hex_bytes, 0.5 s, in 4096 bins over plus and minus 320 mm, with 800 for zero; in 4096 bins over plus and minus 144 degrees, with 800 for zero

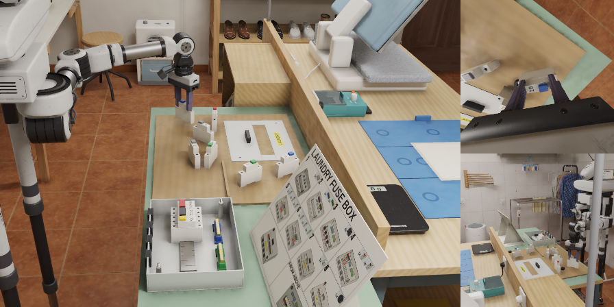R -134 790 1705, 0 100 1, -75 0 66, 44. Base. Camera 881, 2 50 87, 100 -4 0

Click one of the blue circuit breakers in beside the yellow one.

8C07305EC8007FF7F5B07800800800
